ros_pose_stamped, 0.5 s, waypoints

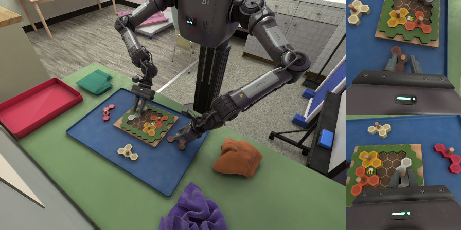R 546 -46 45, 67 15 -73, 21 -98 0, 23. L 530 205 40, 13 -61 -78, -98 -22 1, 36. Base. Camera 950 504 710, -54 -43 -73, -63 78 1
right_pose: {position: {x: 0.5458, y: -0.0458, z: 0.0449}, orientation: {x: -0.925, y: -0.099, z: -0.365, w: 0.041}}
right_gripper: {position: 0.0229}
left_pose: {position: {x: 0.5298, y: 0.2048, z: 0.0398}, orientation: {x: 0.736, y: -0.589, z: 0.257, w: 0.210}}
left_gripper: {position: 0.0356}
base: {forward: 0.0000, left: 0.0000, turn_left: 0.000}

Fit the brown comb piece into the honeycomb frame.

right_pose: {position: {x: 0.5453, y: -0.0451, z: 0.0452}, orientation: {x: -0.924, y: -0.100, z: -0.366, w: 0.041}}
left_pose: {position: {x: 0.5307, y: 0.1992, z: 0.0334}, orientation: {x: 0.738, y: -0.589, z: 0.256, w: 0.207}}
left_gripper: {position: 0.0000}
base: {forward: 0.0000, left: -0.0002, turn_left: 0.000}
